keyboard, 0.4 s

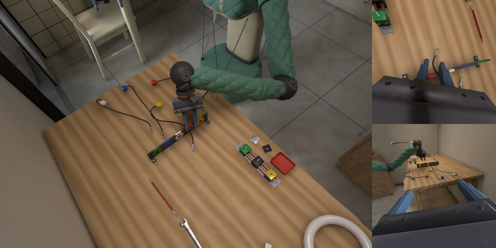R -458 695 1117, 35 16 -92, -91 -18 -38, 110. L -59 805 461, 8 83 -55, -98 -3 -19, 26. Camera 1642, -9 86 50, 100 10 0

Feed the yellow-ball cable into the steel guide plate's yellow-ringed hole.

R> w1 L> a3 f14 s3 i3 q5 l1
